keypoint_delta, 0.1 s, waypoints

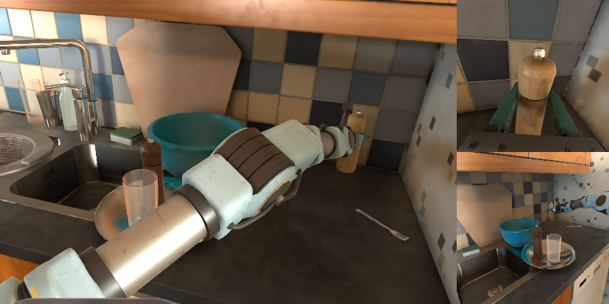R 381 364 891, 53 25 81, 84 -1 -54, 46. Camera 504, 2 44 90, 100 -5 0

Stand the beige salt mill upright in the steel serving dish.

R466480474486500500475500520
